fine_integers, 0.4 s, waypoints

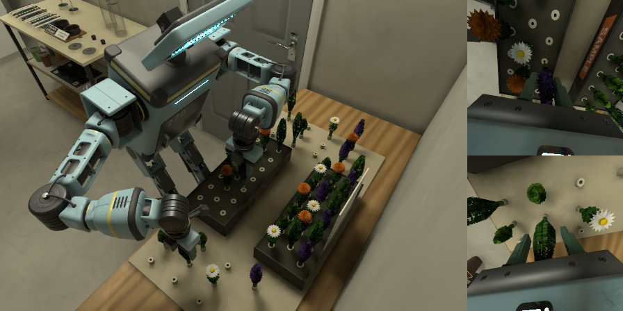R 453 -389 136, -1 0 -100, 100 1 -1, 60. L 445 -81 201, 1 1 -100, 100 0 1, 32. Base. Camera 827 -622 1014, -41 52 -75, 79 61 -1
45325,-38939,13602,-22094,-22230,68,5984,44546,-8117,20077,-22149,-22221,-187,3225,0,0,0

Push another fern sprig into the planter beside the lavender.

45325,-38839,13602,-22095,-22230,68,3084,44488,-8073,18869,-22146,-22218,-183,2978,13,2,0
